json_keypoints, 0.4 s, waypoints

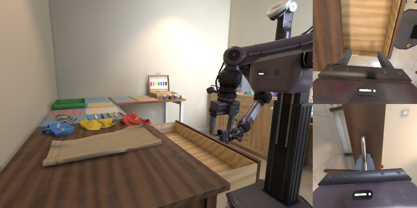R 397 -136 41, 99 0 -14, 14 0 99, 10. L 586 135 228, 0 -14 -99, -100 0 0, 81. Base. Camera 1092 659 451, -38 -91 -17, -92 39 0
{"right": {"points": [278.1, -136.0, 57.9, 394.9, -136.4, 26.5, 399.0, -136.3, 55.9]}, "left": {"points": [585.8, 151.1, 347.1, 535.3, 134.8, 228.3, 635.8, 134.6, 228.2]}, "base": [0.0, 0.0, 0.000]}

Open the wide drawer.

{"right": {"points": [226.7, -133.4, 58.1, 344.2, -133.6, 31.7, 346.9, -133.7, 51.5]}, "left": {"points": [584.8, 151.4, 347.7, 534.4, 135.0, 228.9, 635.0, 134.8, 228.8]}, "base": [0.1, 0.0, 0.000]}
